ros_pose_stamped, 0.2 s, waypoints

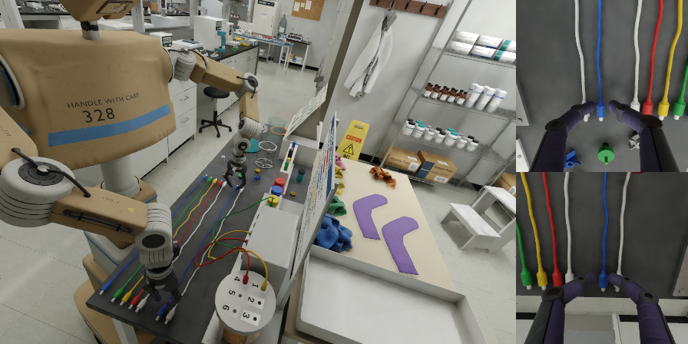R 429 -158 39, 0 0 -100, 96 29 0, 17, tips 0 -17 146, 0 17 146. L 258 385 34, 0 0 -100, -95 -32 0, 17, tips 0 17 146, 0 -17 146. Base. Camera 749 -362 752, -38 73 -57, 82 54 16
right_pose: {position: {x: 0.4293, y: -0.1580, z: 0.0385}, orientation: {x: -0.597, y: -0.802, z: 0.001, w: 0.001}}
right_gripper: {position: 0.0174}
right_thumb: {thumb_x: 0.0000, thumb_y: -0.0172, thumb_z: 0.1461}
right_index: {index_x: 0.0000, index_y: 0.0167, index_z: 0.1464}
left_pose: {position: {x: 0.2583, y: 0.3854, z: 0.0337}, orientation: {x: 0.812, y: -0.583, z: 0.000, w: 0.002}}
left_gripper: {position: 0.0169}
left_thumb: {thumb_x: 0.0000, thumb_y: 0.0169, thumb_z: 0.1458}
left_index: {index_x: 0.0000, index_y: -0.0166, index_z: 0.1463}
base: {forward: 0.0000, left: 0.0000, turn_left: 0.000}

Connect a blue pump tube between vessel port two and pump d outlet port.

right_pose: {position: {x: 0.4294, y: -0.1580, z: 0.0240}, orientation: {x: -0.589, y: -0.808, z: 0.001, w: 0.000}}
right_gripper: {position: 0.0178}
right_thumb: {thumb_x: 0.0000, thumb_y: -0.0171, thumb_z: 0.1462}
right_index: {index_x: 0.0000, index_y: 0.0174, index_z: 0.1464}
left_pose: {position: {x: 0.2578, y: 0.3851, z: 0.0240}, orientation: {x: 0.808, y: -0.589, z: 0.000, w: 0.005}}
left_gripper: {position: 0.0175}
left_thumb: {thumb_x: 0.0000, thumb_y: 0.0179, thumb_z: 0.1456}
left_index: {index_x: 0.0000, index_y: -0.0162, index_z: 0.1465}
